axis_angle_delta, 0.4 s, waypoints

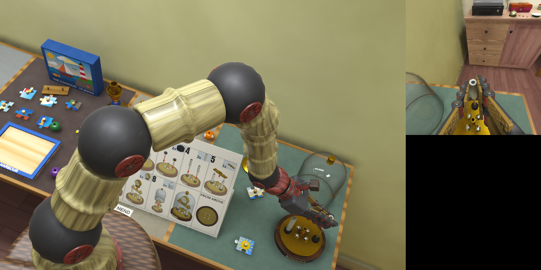R 348 -610 168, -4 -81 -59, -100 5 0, 13. Base. Camera -265 -241 1245, 61 3 -79, 15 -98 9

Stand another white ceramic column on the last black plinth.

position: 0.0 0.1 -1.4; gripper: 0.8
base: 0.0 0.0 0.0
